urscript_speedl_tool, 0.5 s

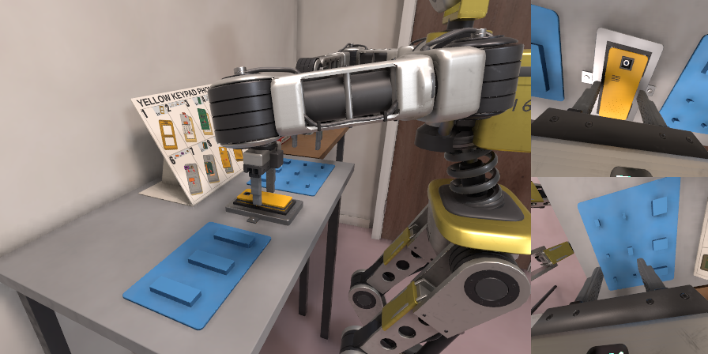R 115 260 855, 0 100 0, -91 0 42, 61. L -10 324 660, 0 100 0, 43 0 90, 65. Base. Camera 362, -1 39 92, 100 2 0

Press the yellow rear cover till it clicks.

speedl(in_tool([0.000, 0.000, 0.000, 0.00, 0.00, 0.00]), a=5) # right
rq_move(114) # right
speedl(in_tool([0.000, 0.000, -0.017, 0.00, 0.00, 0.00]), a=5) # left
rq_move(113) # left
set_base([0.000, 0.000, 0.000])
